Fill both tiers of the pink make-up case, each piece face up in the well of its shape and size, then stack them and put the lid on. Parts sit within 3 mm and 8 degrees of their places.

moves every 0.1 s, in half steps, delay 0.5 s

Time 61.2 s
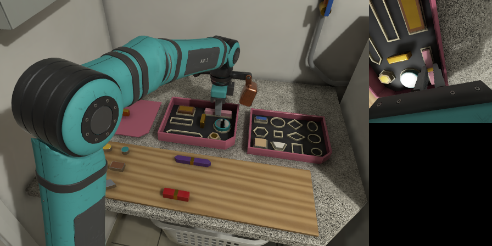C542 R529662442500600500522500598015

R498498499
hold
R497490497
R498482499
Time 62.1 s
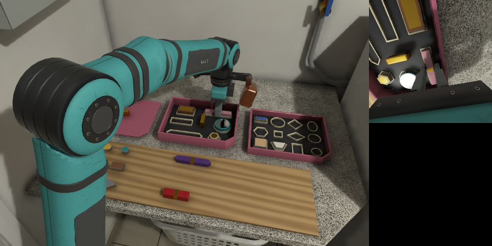C542 R529662442500600500522500598022

R407478449500448500500
R389488439500438500514
R380494434500434500500
R379496432500432500500
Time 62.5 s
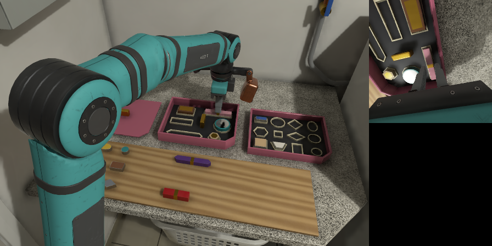C542 R528656441500600500520500598022

R379498432500432500500
R380498434500432500500
R380498434500432500500
R380498434500432500500
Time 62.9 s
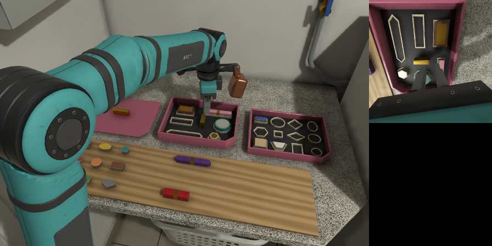C542 R515652435500600500495500600032

R380498434499432502500
R380498434499432502500
R380500434499432502500
R388502437502434501500
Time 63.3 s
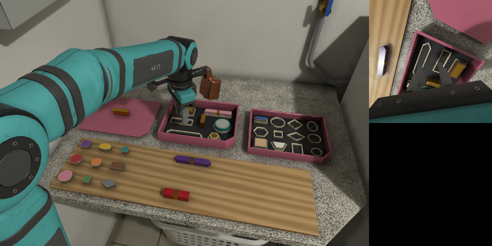C542 R492652422501600500451500587036

R401506443502438501500
R423512455500448503500
R447518470499462502500
R469516484499476502500
